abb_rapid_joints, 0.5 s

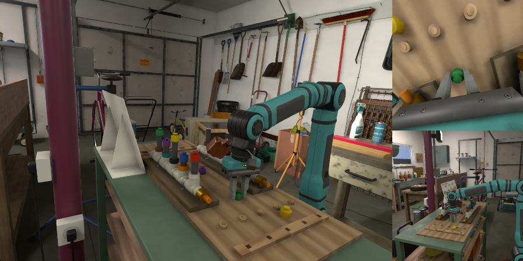R joints -6 -2 105 0 76 109, 629 55 27, 0 0 -100, 97 -24 0, 28. Camera 1126 525 376, -55 -80 -22, -83 55 6
MoveAbsJ [-5.5,-2.0,105.4,0.1,76.5,109.3], vmax, fine, tool0;
g_MoveTo 27.8;

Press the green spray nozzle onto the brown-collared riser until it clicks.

MoveAbsJ [-1.4,-4.3,99.7,0.1,84.5,105.3], vmax, fine, tool0;
g_MoveTo 0.3;
